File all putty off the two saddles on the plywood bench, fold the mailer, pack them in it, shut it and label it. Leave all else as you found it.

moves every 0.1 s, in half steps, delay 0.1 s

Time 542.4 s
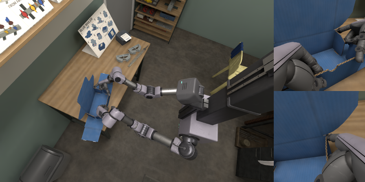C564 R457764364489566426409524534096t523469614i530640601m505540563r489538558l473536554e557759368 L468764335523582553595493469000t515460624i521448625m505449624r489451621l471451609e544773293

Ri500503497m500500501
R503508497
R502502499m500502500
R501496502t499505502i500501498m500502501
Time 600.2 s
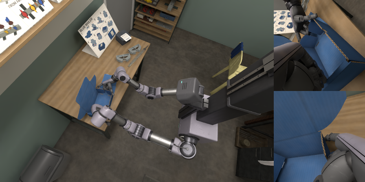C564 R464765365490559420409526531096t526468613i529634606m505540564r489538558l473536554e561768370 L452755319456589495486488402000t521456581i520456623m505456574r489460566l473462559e531754288

Li500495502
Rt494504503 Li501494502
Rm500500501 L502512491i501493502
L502492491
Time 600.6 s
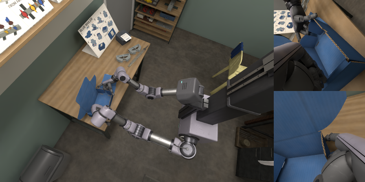C564 R464765365489559420409526531096t526467612i529634606m505540564r489538558l473536554e561768370 L452755319456589495486488402000t521456580i520456623m505456574r489460566l473462559e531754288

Rt494504502 L502472493
L501456498i501493502
L500456500i500497501
Rt494504503 L500478500i500499501
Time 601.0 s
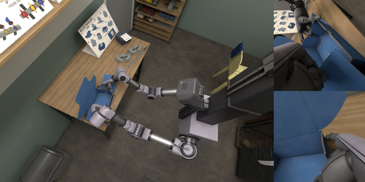C564 R464765364490558420409527531096t526467612i529635605m505540564r489538558l473536554e561768370 L453749318456590495486487402000t521456580i520453624m505456574r489460566l473462559e529749288

hold
Li500501500
hold
Lt500500501i500499500
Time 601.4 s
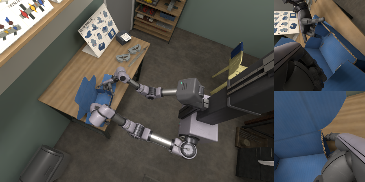C564 R464765365490558419409527531096t526468613i529635605m505540564r489538558l473536554e561768370 L452746318457590495486487402000t521456581i520452625m505456574r489460566l473462559e529747288

Lt499501513i501487504m500500508r500501503
Lt497514535i503465505m500491529r501503518l501502510
Lt495541542i504455502m500464546r499481546l499494534
Lt495553528i504459498m500441540r496448551l494465548
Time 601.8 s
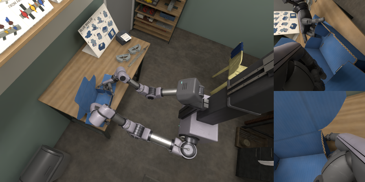C564 R464765365490558419409527531096t526468613i529636605m505540564r489538558l473536554e561768370 L452746318456590495486487402000t520457596i521440628m505456586r489462572l473463562e529747288

Lt497539509i503474496m500447520r495434533l488439533
Lt499520498i502483496m500474503
Lt500507498i501491497m500490499r498481499l494473496
Lr499493499l497489495
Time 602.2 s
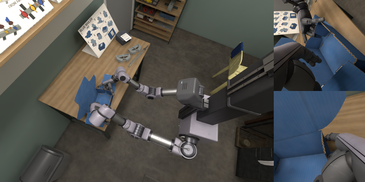C564 R464765365490558419409527531096t526468613i529635605m505540564r489538558l473536554e561768370 L452746318457590495486487402095t515508624i525400626m505397626r485400623l463410609e529747288

Ll498493496
L501502498502502499500
L500506485513508501500
L499510467525512501500
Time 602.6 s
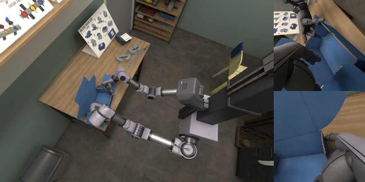C564 R464765365490558419409527531096t526468614i529635605m505540564r489538558l473536554e561768370 L452746318457590496485488402096t515512623i526398626m505394625r484394622l461401605e528747287

L498514457534514501500
L498514457535516500500
L497514459535518500500
L498514463534518501500
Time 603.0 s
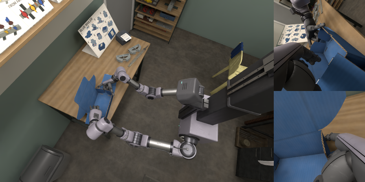C564 R464765365490558419409527531096t526468614i529636605m505540564r489538558l473536554e561768370 L452748311456588520475510404096t515512623i526398626m505394625r484394622l461401605e527756272

L502514468534518497500
L505514472534518495500
L504512476533518493500
L502512479533520493500
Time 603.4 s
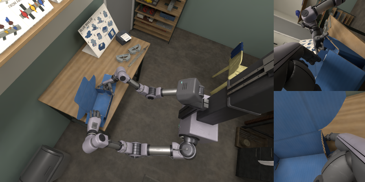C564 R464765365490558419409527531096t526468614i529636605m505540564r489538558l473536554e561768370 L452750305462580547463533413096t515512623i526398626m505394625r484394622l461401605e527760256

L502512479533520493500
L505512480531518493500
L504518486533518493500
L504522493533518493500
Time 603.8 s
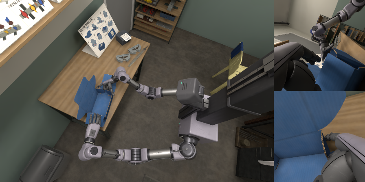C564 R464765365490558419409527531096t526468614i529636605m505540564r489538558l473536554e561768370 L453752301475567570453555431096t515512623i526398626m505394625r484394622l461401605e527759247

L503524497531520493500
L504524499529518494500
L505518509520512497500
L507512519
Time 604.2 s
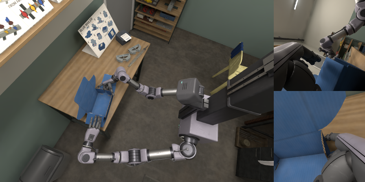C564 R464765365490558419409527531096t526468614i529636605m505540564r489538558l473536554e561768370 L454756301489548587448572454096t515512623i526398626m505394625r484394622l461401605e524752247

L506508523
L506506523
L505500524496498499500
L505494524492496500500
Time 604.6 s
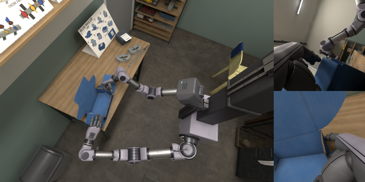C564 R464765365490558419409527531096t526468614i529636605m505540564r489538558l473536554e561768370 L456758306491546588448573457096t515512623i526398626m505394625r484394622l461401605e524753249

L503490524492496500500
L503492524492494502500
L503494524490494503500
L505500524490494503500
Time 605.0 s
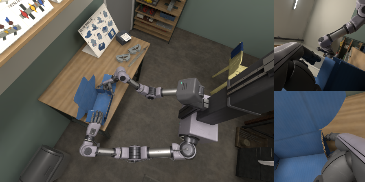C564 R464765365490558419409527531096t526468614i529636605m505540564r489538558l473536554e561768370 L456756311487551585449570450096t515512623i526398626m505394625r484394622l461401605e525757251

L503500526490494503500
L503500526490494501500
L505502526490494501500t499499500
L505506526492494502500
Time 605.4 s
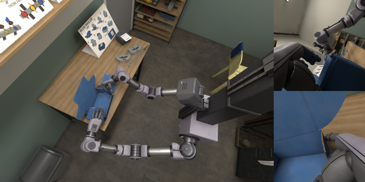C564 R464765365490558419409527531096t526468614i529636605m505540564r489538558l473536554e561768370 L456756316483558580450565442096t515513623i526398626m505394625r484394622l461401605e527760255

L506510523494496502500
L509512518496498501500
L508508512
Lt501498501
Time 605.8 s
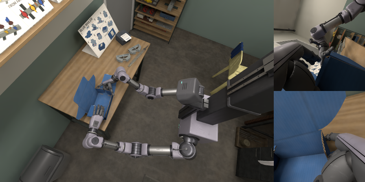C564 R464765365490558419409527531096t526468614i529636605m505540564r489538558l473536554e561768370 L457758321479561576451561438096t514514622i526398626m505394625r484394622l461401605e528764258

Lt502497501
hold
hold
Lt501497501
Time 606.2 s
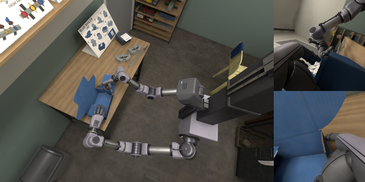C564 R464765365490558419409527531096t526468614i529636605m505540564r489538558l473536554e561768370 L457758321479561576451561437096t515513623i526398626m505394625r484394622l461401605e529764258

hold
hold
Lt501497500
Lt502497500
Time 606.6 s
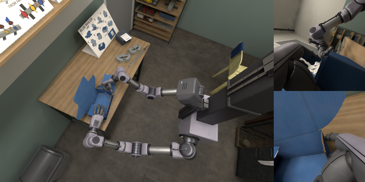C564 R464765365490558419409527531096t526468614i529636605m505540564r489538558l473536554e561768370 L457758321479561576451561438096t515512623i526398626m505394625r484394622l461401605e529764258

Lt502497500
Lt501496501
Lt501496501
Lt500496501
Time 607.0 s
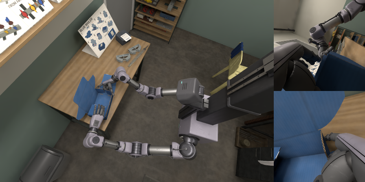C564 R464765365490558419409527531096t526468614i529636605m505540564r489538558l473536554e561768371 L457758321479561576451561438096t516511622i526398625m505394625r484394622l461401605e529764258

hold
Lt500497501
hold
hold
Lt500498500
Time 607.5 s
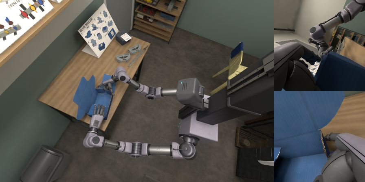C564 R464765365490558419409527531096t526468614i529636605m505540564r489538558l473536554e561768371 L457758321479561576451561438096t516510623i526398625m505394625r484394622l461401605e529764258

Lt499498500
Lt499495502i500499500m500501500r500501500l500502501
L502502501498498501500t499493502i500503500m500504500r500504500l501505502
L500506500494496502500t500494502i499506500m500508500r501508500l501507503
L498506501492496502500t500497501i499509500m500510500r501510500l501505502
L498506501490496501500i499509499m500511500r501510500l501503501
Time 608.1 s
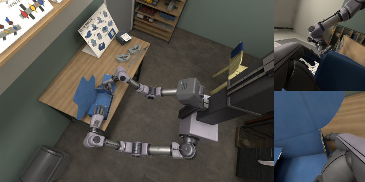C564 R464765365490558419409527531096t526468614i529636605m505540564r489538558l473536554e561768371 L457759321477563574452559435090t515506624i525403626m505400625r484400622l463409608e529765258

L498506501490494501500i500504500m500505500r501509500
L501508502492494502500i500504500m500505500r500504500
L501508502492496502500t500497500i500502500m500501500r500504500l500501500
L498506501492496502500t500492501i500504500m500501500r500504500
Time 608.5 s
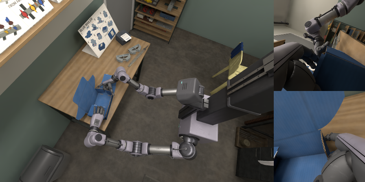C564 R464765365490558419409527531096t526468614i529636605m505540564r489538558l473536554e561768370 L456761321474568568454554429082t515507624i524410625m505408625r485409622l464414610e530766260

L498506501490494501500
L498508501490494501500t500492501i500506500m500502500r500504500l500499499
L498506501492496502500t500495501l500498499
L498508499490496503500i499507500m500502500
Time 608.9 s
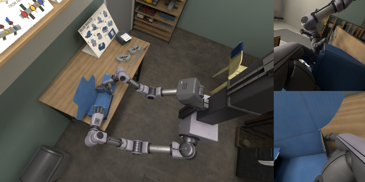C564 R464765365490558419409527531096t526468614i529636605m505540564r489538558l473536554e561768370 L455762321470572563456548424076t515501625i524410625m505409625r486414622l465418611e530766261

L498506499492496502500t500497500i499507500m500502500r500502500l499498498
L500504500t500496500i499506500m500501500
hold
hold
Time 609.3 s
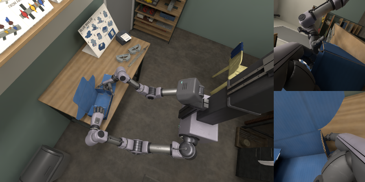C564 R464765365490558420409527531096t526468614i529636605m505540564r489538558l473536554e561768370 L455762321469574560457545422072t515499625i524410625m505411625r486416622l464417610e530767263

L498508501490494501500
L496512501480488503500
L496514501476486505500
L496516501474486505500i499508501
